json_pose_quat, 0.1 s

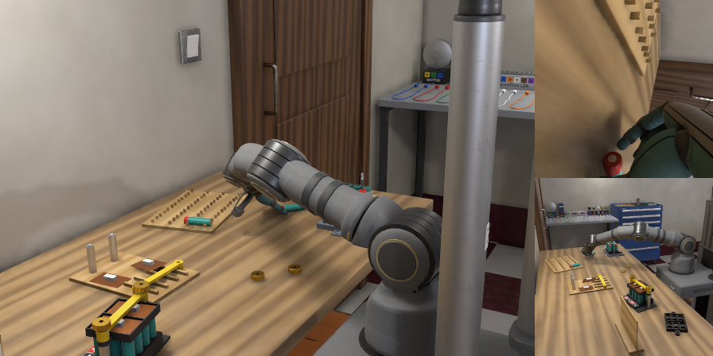R 533 -402 14, -45 -55 -70, 77 -63 1, 21, tips 13 16 105, 13 62 106, 6 37 62. Base. Camera -256 895 573, 51 -81 -30, -85 -53 -3
{"arm": {"position": [0.533, -0.402, 0.014], "rotation": [0.167, 0.835, 0.394, -0.346], "gripper": 0.021, "thumb": [0.013, 0.016, 0.105], "index": [0.013, 0.062, 0.106], "middle": [0.006, 0.037, 0.062]}, "base": [0.000, 0.000, 0.000]}

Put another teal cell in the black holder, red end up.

{"arm": {"gripper": 0.011, "thumb": [0.013, 0.022, 0.105], "index": [0.013, 0.055, 0.106]}}
